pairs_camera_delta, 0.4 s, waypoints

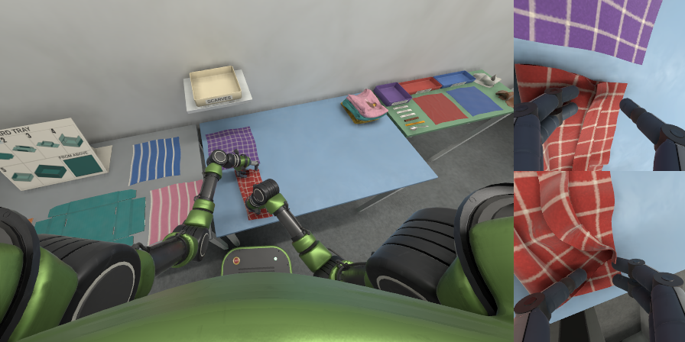R 30 184 866, 28 42 86, 95 -26 -19, 30, tips 0 -24 146, 12 23 146, -12 23 146. L -36 3 960, 33 35 88, 89 -43 -16, 50, tips 0 34 146, 12 -33 147, -12 -34 146. Base. Camera 1634, 0 -48 -88

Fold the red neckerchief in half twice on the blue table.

R: position x=+9 y=+14 z=-6 rotation rx=-0.2 ry=+0.2 rz=-0.1 grip=+2 thumb thumb_x=+0 thumb_y=-3 thumb_z=+1 index index_x=+0 index_y=+0 index_z=+0 middle middle_x=+0 middle_y=+0 middle_z=+0 | L: position x=+0 y=+0 z=+1 rotation rx=+0.0 ry=+0.1 rz=+0.0 grip=+2 thumb thumb_x=+0 thumb_y=+0 thumb_z=+0 index index_x=+0 index_y=-3 index_z=+1 middle middle_x=+0 middle_y=+0 middle_z=+1 | base forward=+0 left=+0 turn_left=+0.0
